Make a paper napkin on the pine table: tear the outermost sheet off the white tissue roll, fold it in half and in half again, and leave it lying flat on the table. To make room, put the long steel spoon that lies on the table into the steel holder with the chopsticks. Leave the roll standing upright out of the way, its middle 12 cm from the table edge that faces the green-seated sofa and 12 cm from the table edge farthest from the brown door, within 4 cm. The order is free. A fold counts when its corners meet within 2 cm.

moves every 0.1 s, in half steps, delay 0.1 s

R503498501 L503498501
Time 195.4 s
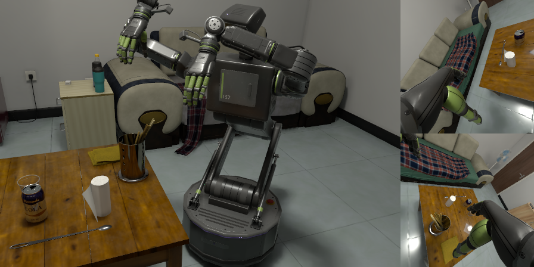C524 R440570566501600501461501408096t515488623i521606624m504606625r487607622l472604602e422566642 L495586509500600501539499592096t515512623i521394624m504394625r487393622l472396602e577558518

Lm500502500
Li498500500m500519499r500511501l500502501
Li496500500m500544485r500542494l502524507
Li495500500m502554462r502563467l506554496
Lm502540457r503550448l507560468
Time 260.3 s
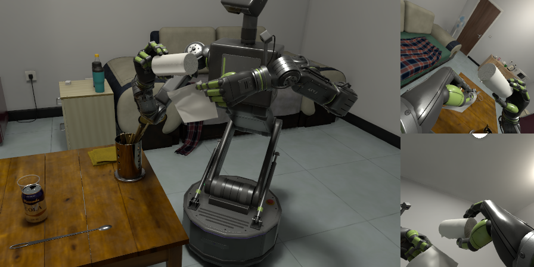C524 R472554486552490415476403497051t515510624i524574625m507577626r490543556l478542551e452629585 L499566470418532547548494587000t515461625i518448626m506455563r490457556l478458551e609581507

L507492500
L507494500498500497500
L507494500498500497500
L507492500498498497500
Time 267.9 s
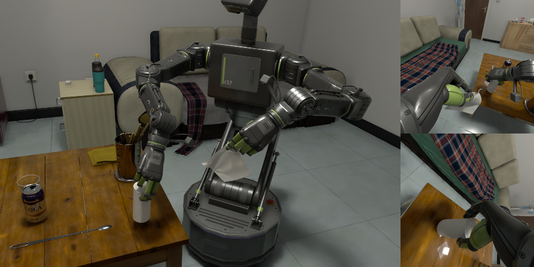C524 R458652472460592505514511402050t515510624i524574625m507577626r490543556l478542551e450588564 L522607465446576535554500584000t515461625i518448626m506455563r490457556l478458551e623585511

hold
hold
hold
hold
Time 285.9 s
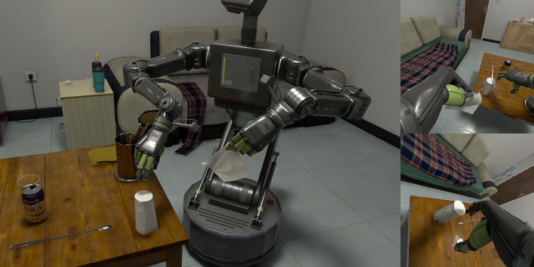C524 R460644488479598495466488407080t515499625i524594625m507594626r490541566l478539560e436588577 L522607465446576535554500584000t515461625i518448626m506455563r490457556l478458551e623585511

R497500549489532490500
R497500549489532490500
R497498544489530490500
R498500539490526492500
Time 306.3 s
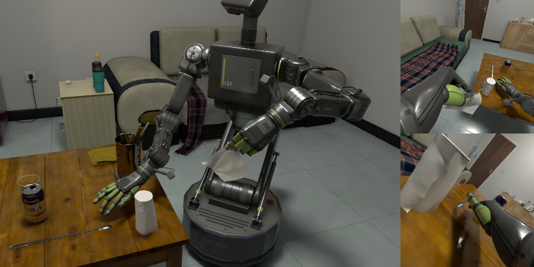C524 R437684488474593473435462434000t556604575i522614621m504624622r482645597l460623585e466645594 L522607465446576535554500584000t515461625i518448626m506455563r490457556l478458551e623586511

hold
hold
hold
hold
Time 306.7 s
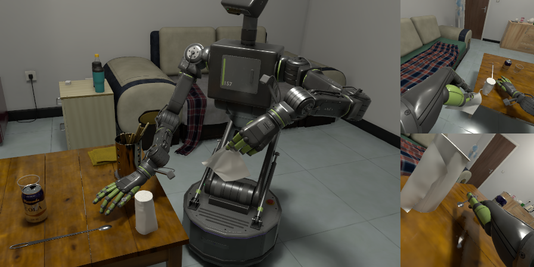C524 R437684488474593473435462434000t556604575i522614621m504624622r482645597l460623585e466645594 L522607465446576535554500584000t515461625i518448626m506455563r490457556l478458551e623586511

hold
hold
hold
hold
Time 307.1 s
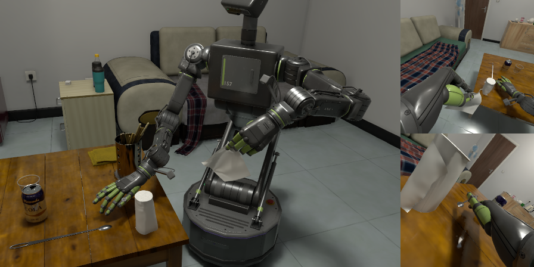C524 R437684488474593473435462434000t556604575i522614621m504624622r482645597l460623585e466645594 L522607465446576535554500584000t515461625i518448626m506455563r490457556l478458551e623586511

hold
hold
hold
hold
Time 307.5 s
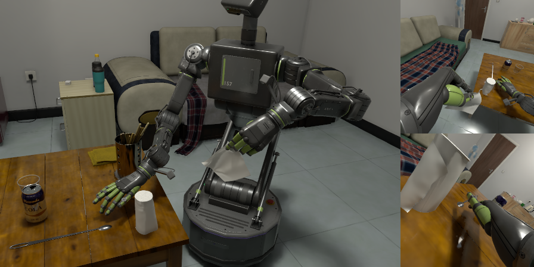C524 R437684488474593473435462434000t556604575i522614621m504624622r482645597l460623585e466645594 L522607465446576535554500584000t515461625i518448626m506455563r490457556l478458551e623586511

hold
hold
hold
hold
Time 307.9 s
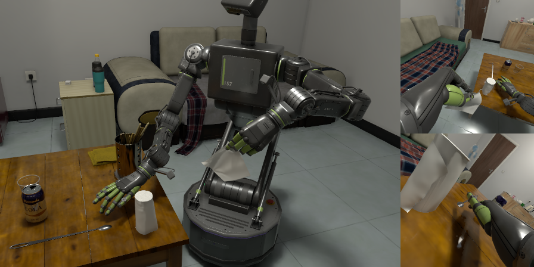C524 R437684488474593473435462434000t556604575i522614621m504624622r482645597l460623585e466645594 L522607465446576535554500584000t515461625i518448626m506455563r490457556l478458551e623586511

hold
hold
hold
hold
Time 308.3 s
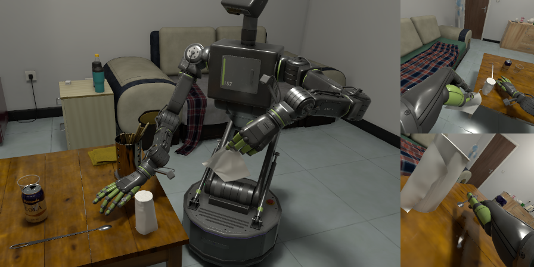C524 R437684488474593473435462434000t556604575i522614621m504624622r482645597l460623585e466645594 L522607465446576535554500584000t515461625i518448626m506455563r490457556l478458551e623586511

hold
hold
hold
hold
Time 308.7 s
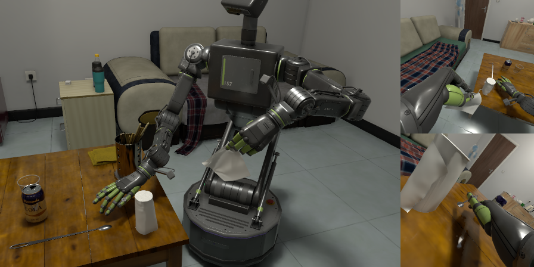C524 R437684488474593473435462434000t556604575i522614621m504624622r482645597l460623585e466645594 L522607465446576535554500584000t515461625i518448626m506455563r490457556l478458551e623586511

hold
hold
hold
hold
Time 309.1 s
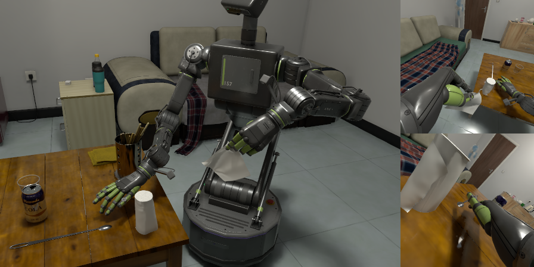C524 R437684488474593473435462434000t556604575i522614621m504624622r482645597l460623585e466645594 L522607465446576535554500584000t515461625i518448626m506455563r490457556l478458551e623586511

hold
hold
hold
hold
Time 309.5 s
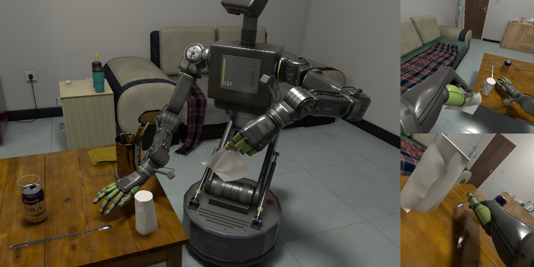C524 R437684488474593473435462434000t556604575i522614621m504624622r482645597l460623585e466645594 L522607465446576535554500584000t515461625i518448626m506455563r490457556l478458551e623586511

hold
hold
hold
hold
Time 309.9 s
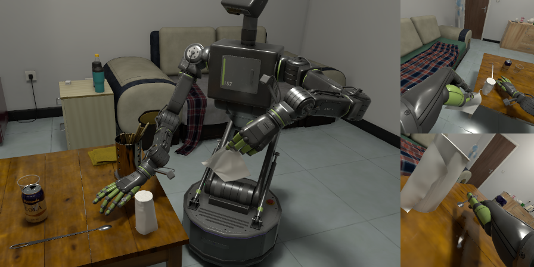C524 R437684488474593473435462434000t556604575i522614621m504624622r482645597l460623585e466645594 L522607465446576535554500584000t515461625i518448626m506455563r490457556l478458551e623586511

hold
hold
hold
hold
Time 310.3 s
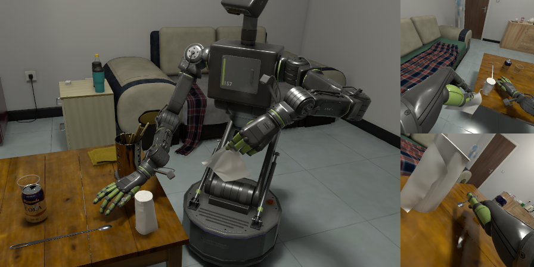C524 R437684488474593473435462434000t556604575i522614621m504624622r482645597l460623585e466645594 L522607465446576535554500584000t515461625i518448626m506455563r490457556l478458551e623586511

hold
hold
hold
hold
